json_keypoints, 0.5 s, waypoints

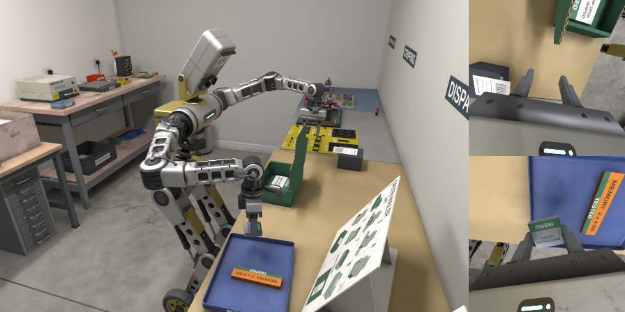R 442 -403 912, 0 0 -100, 40 -92 0, 55. L 512 234 1003, -2 -10 -99, -100 1 2, 50. Base. Camera 700 -1183 1538, -34 84 -42, 93 37 -2
{"right": {"points": [441.1, -402.4, 1031.9, 426.5, -368.4, 911.8, 456.6, -437.0, 912.1]}, "left": {"points": [514.8, 246.0, 1122.7, 477.2, 234.2, 1004.0, 547.6, 233.5, 1002.6]}, "base": [0.0, 0.0, 0.000]}

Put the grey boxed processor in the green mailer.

{"right": {"points": [427.7, -211.3, 1056.0, 421.5, -175.5, 936.2, 432.3, -246.2, 935.9]}, "left": {"points": [515.1, 246.0, 1122.4, 477.5, 234.2, 1003.8, 547.9, 233.6, 1002.4]}, "base": [0.2, -0.1, 0.000]}
